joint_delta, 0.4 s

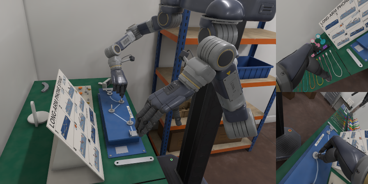R joints 60 64 -110 103 93 -57 -62, 344 -110 96, 0 0 -100, -16 99 0, 0, tips 15 35 125, 17 52 126, 7 44 69, -10 41 61, -21 40 55. L joints 95 40 -47 124 58 -106 -8, 337 398 279, 0 0 -100, -100 0 0, 96, tips 15 12 123, 21 -106 124, 4 -106 125, -13 -107 122, -28 -104 102. Torso joints 659. Base. Camera 528 809 613, -25 -85 -47, -97 25 6

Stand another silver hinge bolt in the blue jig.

R500496497496498502497500t501506499i500499500m500500500r500500500l500500500 B500500500
